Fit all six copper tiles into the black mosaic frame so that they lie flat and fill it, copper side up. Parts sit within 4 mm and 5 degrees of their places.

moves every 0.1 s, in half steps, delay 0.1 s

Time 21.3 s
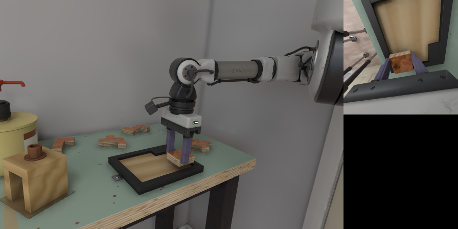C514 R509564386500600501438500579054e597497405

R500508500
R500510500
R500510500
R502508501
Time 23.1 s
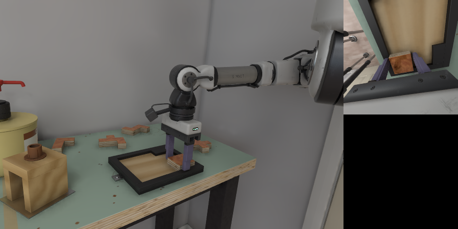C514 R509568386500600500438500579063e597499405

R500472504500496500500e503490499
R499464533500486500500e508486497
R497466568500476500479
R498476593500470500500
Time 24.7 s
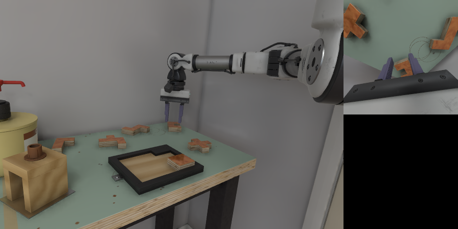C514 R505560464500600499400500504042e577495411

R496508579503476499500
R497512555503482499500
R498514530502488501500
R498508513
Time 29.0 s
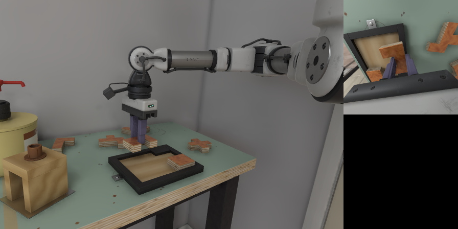C514 R479559396501600500434501575026e568493412

R497510487
R500508496500502500500
hold
R499502502
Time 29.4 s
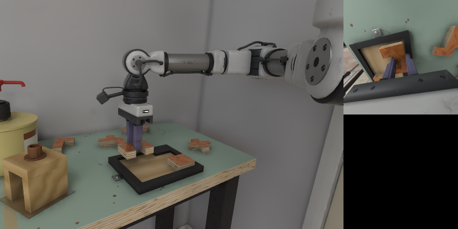C514 R478561391501600500438501578026e566496412

hold
hold
hold
R500502500
R502506501
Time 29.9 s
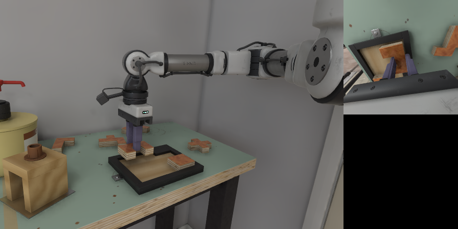C514 R478561392501600500438501578026e565496412

R502508501
R500508500
R500508500
R500510500
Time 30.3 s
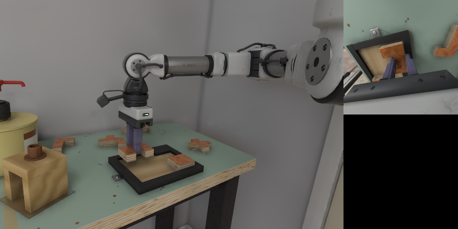C514 R478563392501600500438501578026e566497412

R500510500
R500510500
R500508500
R500508500
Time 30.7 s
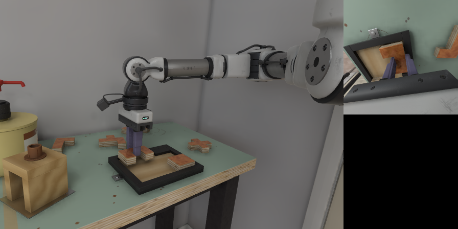C514 R478566392501600500438501578026e566498412

R500508500
R497510501
R497510501501500498500
R497508501
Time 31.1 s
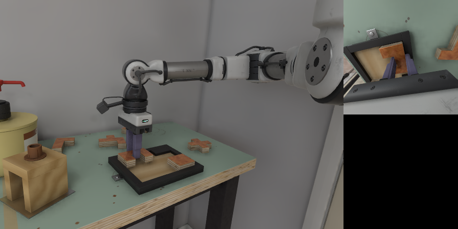C514 R477568392501600500438501578026e565498412

R500504500
hold
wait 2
R502502501500500500510
R502502501500500500509
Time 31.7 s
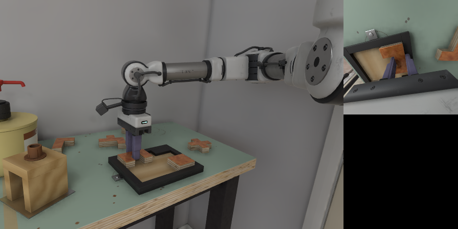C514 R477568392501600500438501578026e565499412

hold
hold
hold
hold
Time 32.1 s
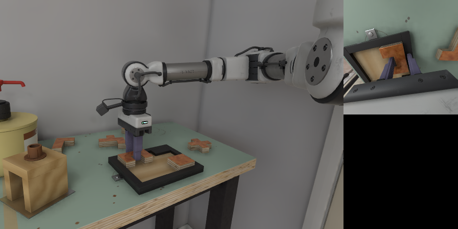C514 R478568392501600500438501578035e565499412

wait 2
R498488499
R495474502
R474464511500504500500
R449462521500510500507
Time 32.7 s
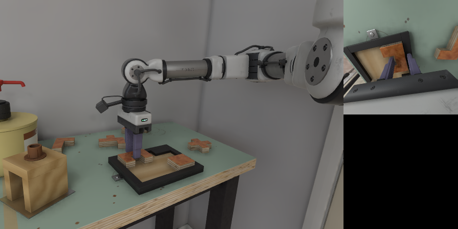C514 R477565392501600500438501579035e563496412

R426474530500514500500
R415488535500516500500
R409496537501516503500
R409500539501516503500
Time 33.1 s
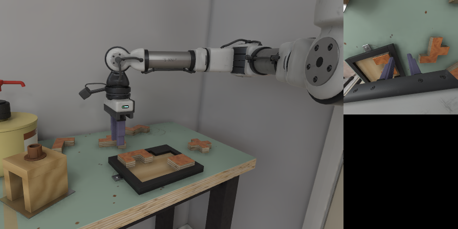C514 R463560398502600500446501584035e551495411

R409500539502516501500
R409500539502516501500
R409500539501516503500
R411502538501514503500
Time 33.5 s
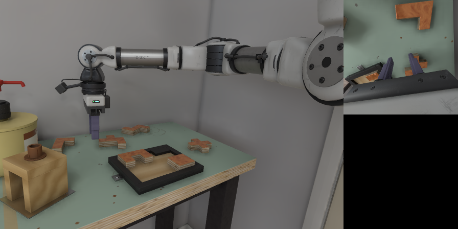C514 R440560407501600500458501591042e528495406

R422506534501512503500
R435510527502512501500
R454512519502508501500
R474512511502504501500
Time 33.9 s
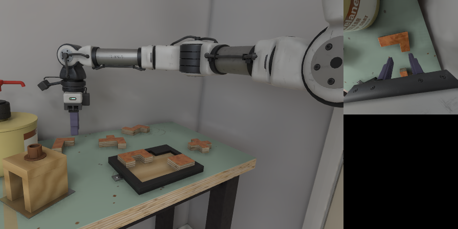C514 R424561413501600499467501594042e512497397

R489508508
hold
R500500500
hold
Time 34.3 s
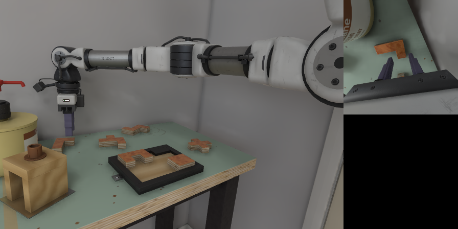C514 R422563414501600500467500595042e510498396

R500502500
R499516502502502501500
R496530503
R497534501
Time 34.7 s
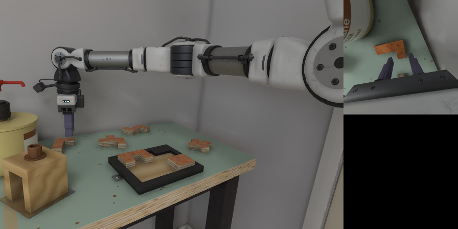C514 R422564414500600500468500595042e510498396

R498530499
R500518500
R500508500
R500504500
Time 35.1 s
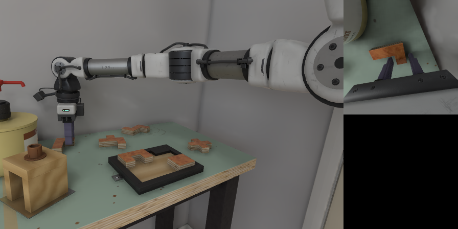C514 R422570414500600501468499595042e510501396

hold
R500500500499500502476
hold
hold
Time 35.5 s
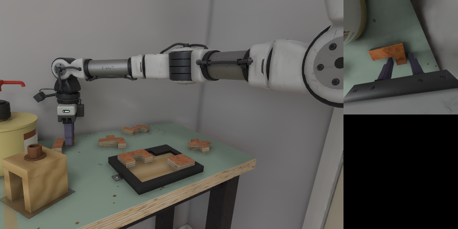C514 R422570415500600500468500595042e510501396

hold
hold
hold
hold
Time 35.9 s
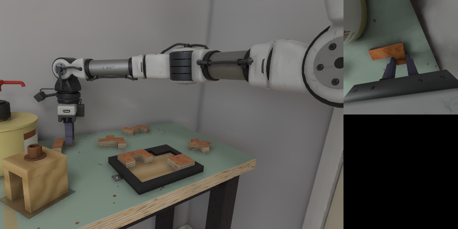C514 R422570414499600500468500595026e510501396

hold
R500486500
R503470499500498500500
R518452496500484500500
R537444490501466498500
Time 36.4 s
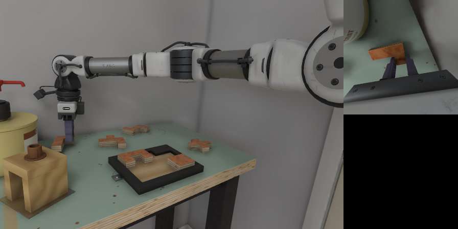C514 R422566414499600500466499594026e513498398

R563458483499448497500
R582478472499438497500e587492544
R591492466498434499500
R590498460498432499500
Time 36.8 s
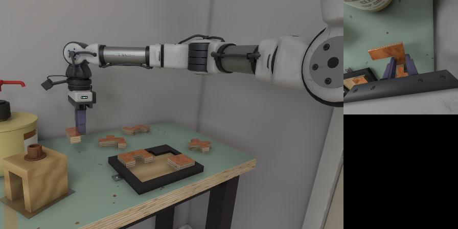C514 R434559411500600501437499578026e525495404

R588500455499432497500
R585502451499432497500
R584502446498432499500
R579500442496432498500
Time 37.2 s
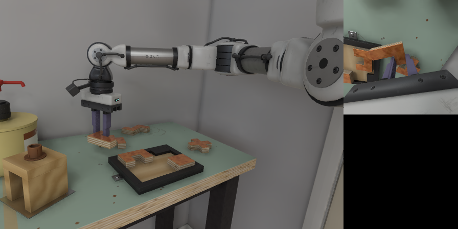C514 R456558400500600501405500531026e548494411

R575500437499432497500
R572500433499434497500
R569502430498434499500
R564502427498434499500e540510500
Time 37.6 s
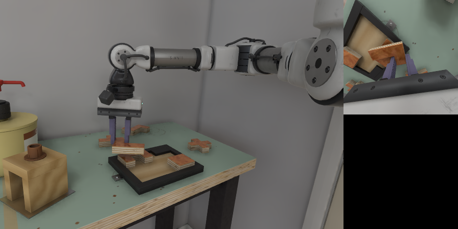C514 R470558388500600500401500487026e558493412

R555506431498440499500e528512498
R542508443498450499500
R529510461498464499500
R516510477499478497500
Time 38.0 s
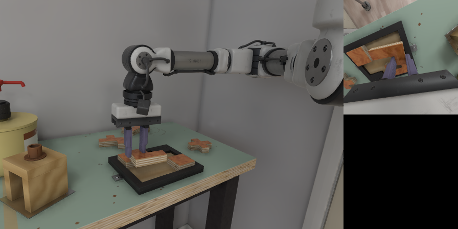C514 R483559373500600500418500443026e566495412

R508510488
R502510496
hold
hold
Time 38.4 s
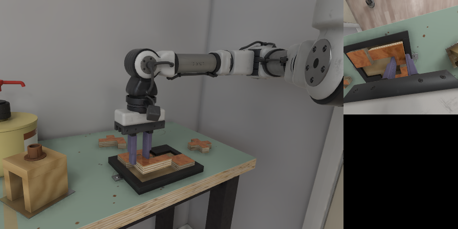C514 R485561371501600499422501438026e565496412

hold
hold
R499502502501500503500
R499504502
R501506503
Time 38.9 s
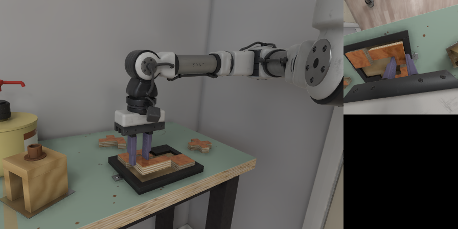C514 R485562372500600500422500438026e566496412

R500508500
R500510500
R500510500
R500510500
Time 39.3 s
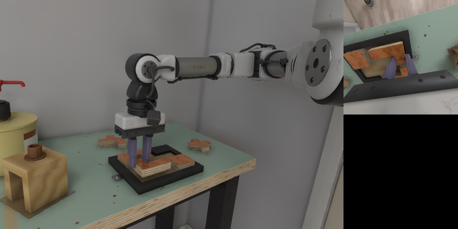C514 R485564372500600500422500438026e566497412

R500510500
R500508500
R500508500
R501510498
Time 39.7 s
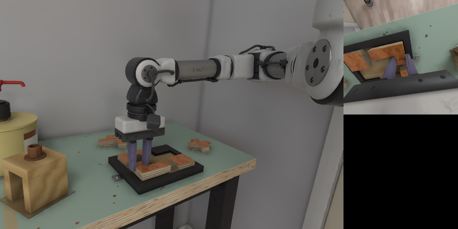C514 R485566372500600500422500438026e566498412

R499510497
R499508497
R501506498
hold
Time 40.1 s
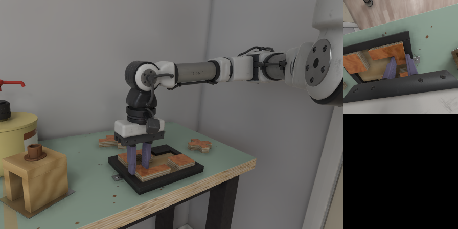C514 R485567371500600499422500438026e565499412

R500502500
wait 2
R500502500500498500510
R500502500500498500509
hold
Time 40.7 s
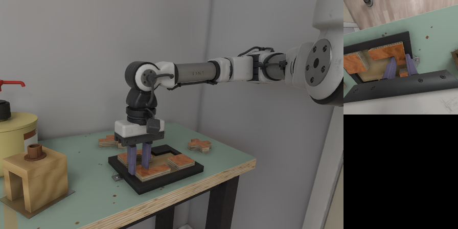C514 R485567371500600499422500437026e565499412

hold
hold
hold
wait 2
R500488500
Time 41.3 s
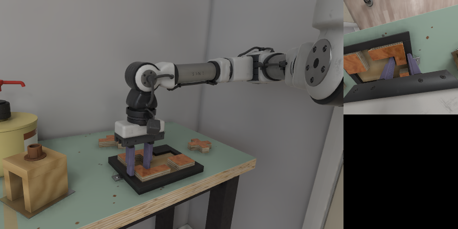C514 R485568371500600499422500437035e565499412

R499474506500502500500
R498466530500508500500
R494466560500514500507
R490476582500518500500
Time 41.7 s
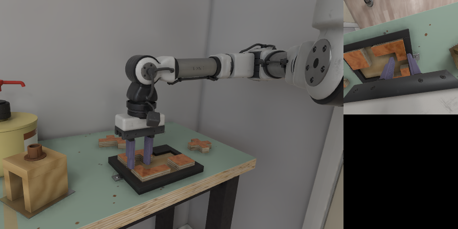C514 R484562376500600499420500440035e568495412

R490490596500520500500
R489498600502522501500
R490500603502522501500
R491498601500520500500e500506500
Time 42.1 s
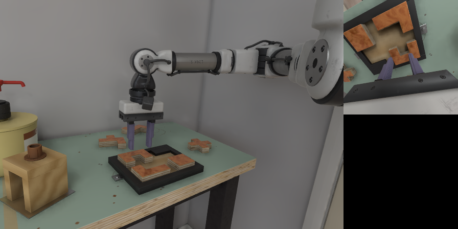C514 R482560396500600500411500454042e571494412

R489500600500520500500e493508501
R489500600502520501500
R489500600503520499500
R489498600503520499500
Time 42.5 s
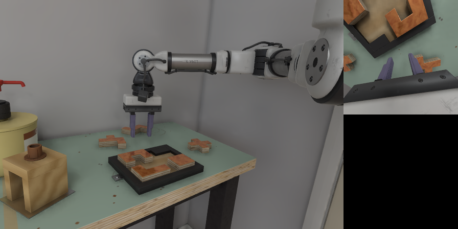C514 R479560418500600499405500468042e569495412

R488500599502522501500
R489500600502522501500
R489502597502520501500
R490504587502518501500
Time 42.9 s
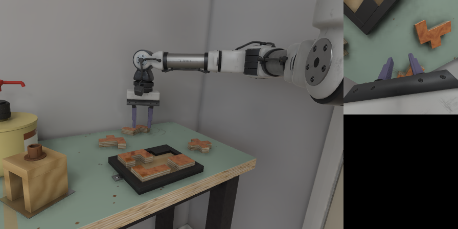C514 R476560440500600499401500483042e561495412

R492508572502514501500
R494512551502510501500
R495512527502506501500
R496508512
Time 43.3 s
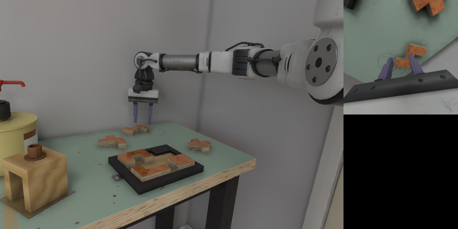C514 R475562454500600499400500493042e555497412

R498502504
R500500500
hold
R498500499500502500528
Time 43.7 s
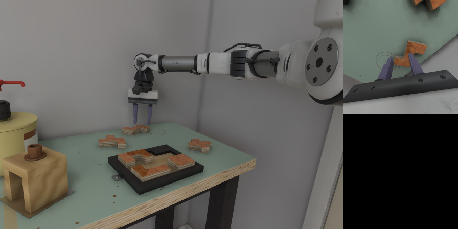C514 R474562455500600500400500493042e554497412

R492500498500508500500
R484500496500516500500
R472500493500530500500
R463500490500540500500
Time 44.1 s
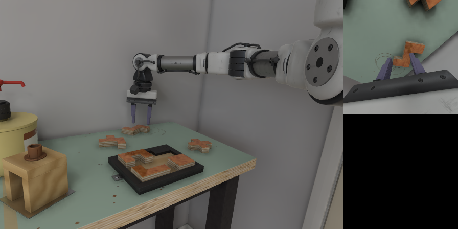C514 R472562454500600500400500503062e551497411

R458500490500542500500
R463500490500540500500
R474500494500530500500
R484500496500518500500
